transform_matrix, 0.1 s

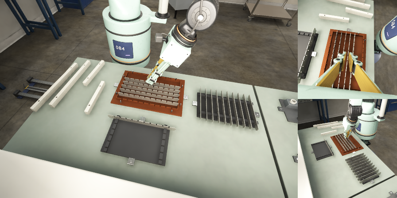R 412 233 84, 0 -42 -91, -100 0 0, 13. Camera 909 311 581, -60 -10 -79, -20 98 3
matrix: -0.004 -1.000 -0.002 0.412 -0.908 0.004 -0.419 0.233 0.419 0.000 -0.908 0.084; gripper: 0.013

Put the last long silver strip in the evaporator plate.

matrix: -0.005 -1.000 0.000 0.462 -0.905 0.004 -0.424 0.233 0.424 -0.002 -0.905 0.088
